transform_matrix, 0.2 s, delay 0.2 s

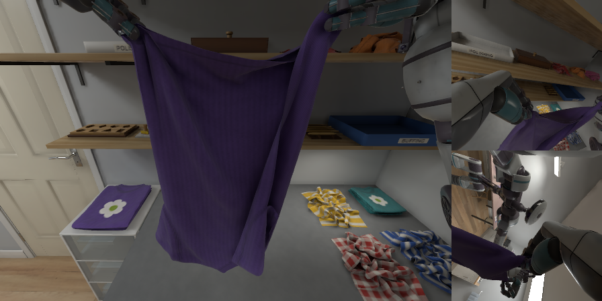R 528 -178 1599, 12 97 -20, -99 13 0, 0, tips 21 48 154, 31 63 155, 7 62 153. L 554 166 1587, -2 -79 -62, -100 1 1, 0, tips 19 -48 154, 30 -62 155, 3 -61 154. Base. Head 0 26. Camera 175 0 1530, 90 0 -43, 0 -100 0
right matrix: -0.029 -0.992 0.124 0.528 -0.201 0.127 0.971 -0.178 -0.979 0.003 -0.203 1.599; gripper: 0.000; thumb: 0.021 0.048 0.154; index: 0.031 0.063 0.155; middle: 0.007 0.062 0.153
left matrix: 0.002 -1.000 -0.019 0.554 -0.618 0.014 -0.786 0.166 0.786 0.013 -0.618 1.587; gripper: 0.000; thumb: 0.019 -0.048 0.154; index: 0.030 -0.062 0.155; middle: 0.003 -0.061 0.154
base: 0.000 0.000 0.000
head: 0.000 0.449

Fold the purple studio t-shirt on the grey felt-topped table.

right matrix: -0.028 -0.992 0.124 0.526 -0.201 0.127 0.971 -0.179 -0.979 0.003 -0.203 1.600; thumb: 0.026 0.087 0.135; index: 0.028 0.036 0.142; middle: 0.007 0.052 0.148
left matrix: 0.002 -1.000 -0.019 0.553 -0.618 0.014 -0.786 0.166 0.786 0.013 -0.618 1.587; thumb: 0.026 -0.089 0.134; index: 0.028 -0.035 0.141; middle: 0.007 -0.049 0.148
